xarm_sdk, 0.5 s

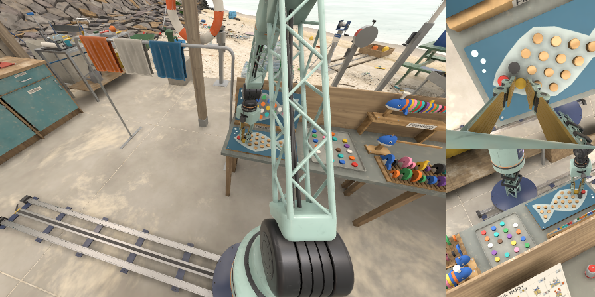R 666 -315 45, 0 0 -100, -95 -32 0, 29. Base. Camera 51 173 772, 60 -32 -73, -46 -89 0
arm.set_servo_cartesian([665.9, -315.4, 44.8, -179.9, 0.1, -71.2])
arm.set_gripper_position(140)
base.move(0.0, 0.0, 0.0)

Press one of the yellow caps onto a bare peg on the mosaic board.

arm.set_servo_cartesian([665.5, -316.3, 46.8, -179.8, 0.1, -71.2])
arm.set_gripper_position(213)
base.move(-0.1, 0.0, 0.0)
